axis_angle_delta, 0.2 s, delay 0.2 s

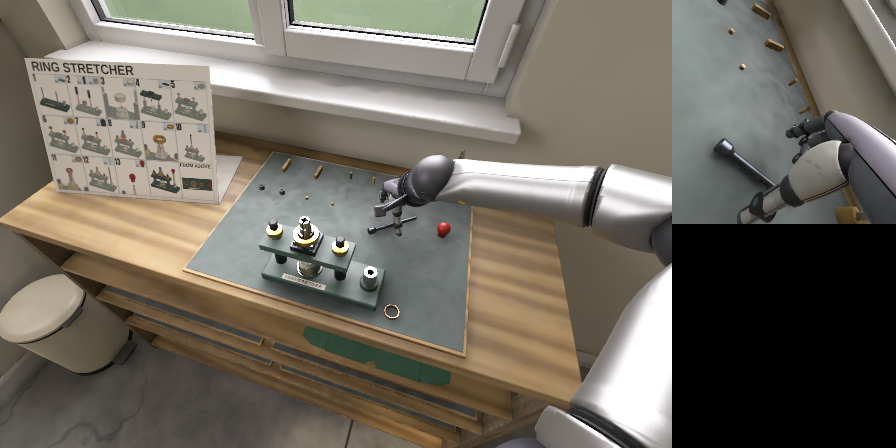R 554 -228 846, -1 0 -100, 100 4 -1, 59, tips 12 -10 103, 13 88 104, 5 36 62, -8 34 56. Base. Head -12 49. Camera 127 -18 1338, 65 -14 -75, -21 -98 0

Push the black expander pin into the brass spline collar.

position: -0.3 -0.1 -0.9; rotation: 0.01 -0.07 1.00 4.3; gripper: 3.0; thumb: 0.0 1.3 -0.6; index: 0.1 -2.3 -1.3; middle: 0.0 0.0 -0.1; ring: 0.0 0.0 0.0
base: 0.0 0.0 0.0
